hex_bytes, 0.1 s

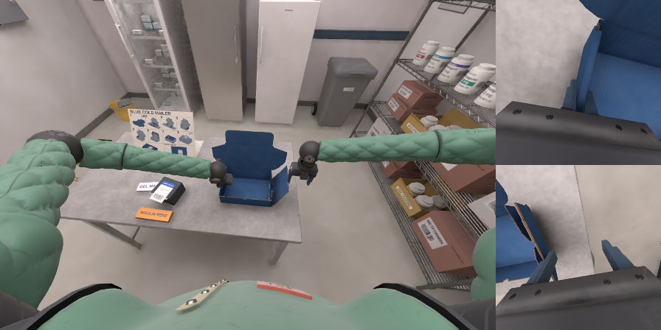R 247 669 470, 0 100 1, 100 0 -10, 85. L -135 777 530, 3 95 31, 100 0 -10, 8. Base. Head 0 49. Camera 813, 0 76 65, 100 0 0

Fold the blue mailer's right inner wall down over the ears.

7FC6E67DB80581B7F03A3800800800800800800FFF800800800800800
